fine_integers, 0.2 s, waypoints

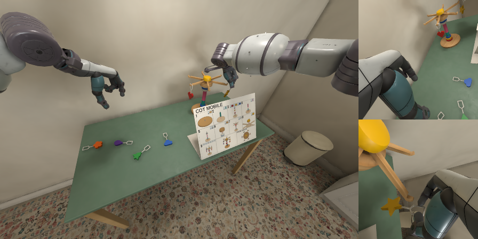R 921 -385 277, -22 -49 -84, 88 -46 4, 8, tips 25 36 133, 26 76 135, 9 54 87. L 663 250 366, 1 0 -100, -92 39 -1, 48, tips 21 -11 153, 21 -104 155, 9 -55 93. Base. Head -2 43. Camera 228 -3 644, 73 -3 -69, -4 -100 0
92066,-38486,27726,23512,14036,-6633,837,2456,3623,13292,2641,7592,13535,876,5409,8672,66274,25030,36609,-17289,26144,-59,4774,2147,-1141,15319,2126,-10450,15468,865,-5460,9257,0,0,0,-416,7563

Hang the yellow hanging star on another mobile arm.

92244,-38047,27670,23245,13930,-7165,604,2461,3746,13199,2653,7323,13414,873,5409,8662,66271,25036,36606,-17290,26145,-58,4755,2124,-1119,15319,2178,-10422,15474,867,-5413,9228,5,7,2,-410,7563
